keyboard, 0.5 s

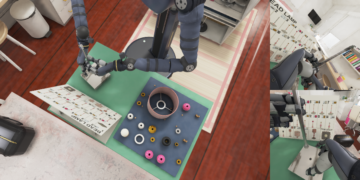R -267 999 450, 44 82 -37, -64 0 -77, 59, tips 15 -4 124, 15 97 125, 6 44 74, -10 40 66, -22 39 59. L -242 841 422, -85 4 52, 52 -1 85, 4, tips 15 -37 124, 24 -56 125, 7 -57 125, -10 -43 56, -22 -42 51. Base. Camera 1081, 0 95 30, 100 0 0

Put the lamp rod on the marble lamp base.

R> f6 L> a5 f24 w10 i1 e1 j2 x4
